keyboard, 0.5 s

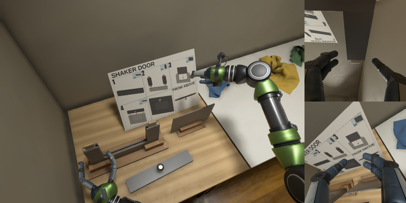R 199 605 554, -43 74 52, 89 43 12, 36, tips 0 -27 145, 12 26 147, -12 26 147. L -201 700 230, -37 -26 89, -92 -6 -40, 81, tips 0 50 146, 12 -49 146, -12 -49 147. Camera 858, 1 82 58, 100 -1 0

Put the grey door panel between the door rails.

R> a4 f15 s5 i8 e17 j8 L> d20 f3 s3 k9 q4 j10
